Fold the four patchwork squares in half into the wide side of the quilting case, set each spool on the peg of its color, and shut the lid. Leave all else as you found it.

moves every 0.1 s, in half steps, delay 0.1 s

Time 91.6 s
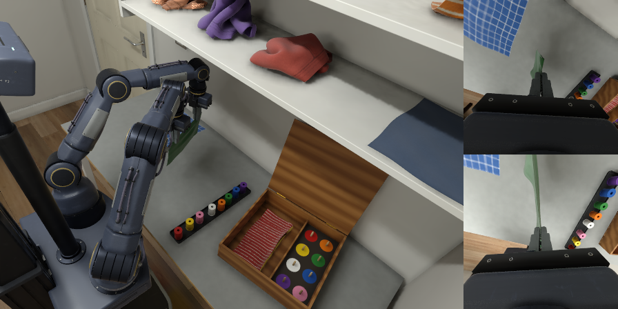C545 R466703462500600500590500456002e456634387 L485703500500600500590500457002e415642461

B504432476
B504429475
B504428474
R498498499 B504428474
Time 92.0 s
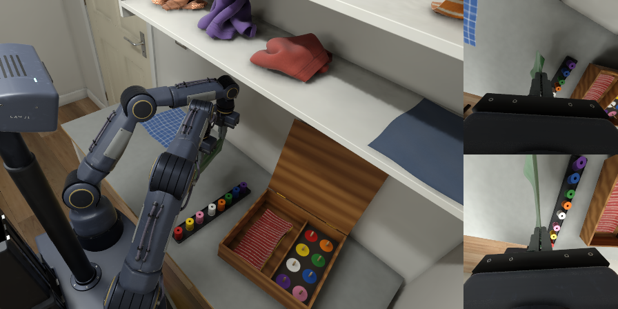C545 R491703435500600500586500450002e475634362 L512703472500600500587500451002e439642439

B504431475
B504434476
B503439478
B503447481
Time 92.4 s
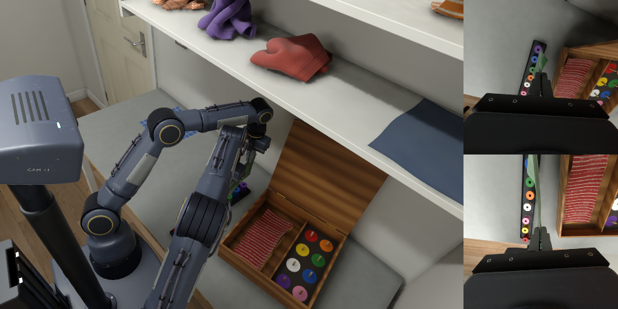C545 R515703406499600500583501444002e494634334 L538703441499600500583501445002e464642413

B503453484
B503461486
B502470489
L498498501 B501482493
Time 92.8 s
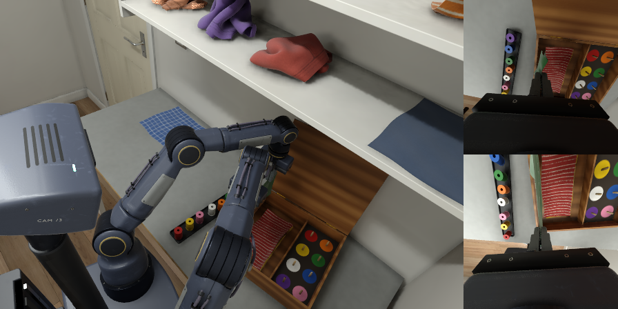C545 R528703387499600500580501440002e505634314 L554703421499600500581501441002e479642395

B501491497
hold
hold
hold
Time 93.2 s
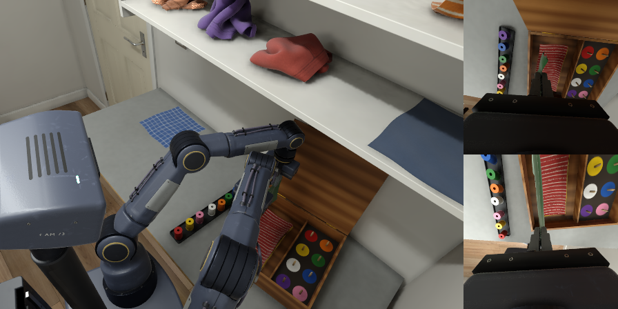C545 R531703384500600500579500439002e508634309 L556703417499600500580500440002e483642390

hold
hold
hold
hold
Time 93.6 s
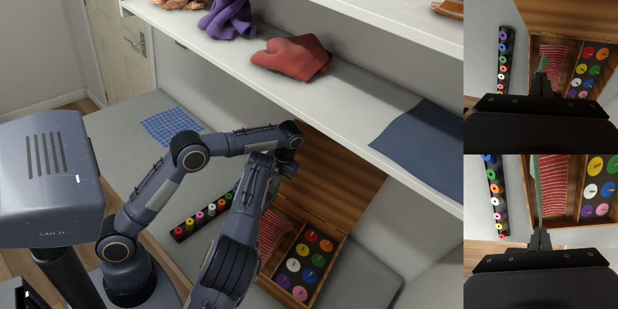C545 R531703384500600500579500439002e508634309 L556703417499600500580500440002e483642390

hold
hold
hold
hold
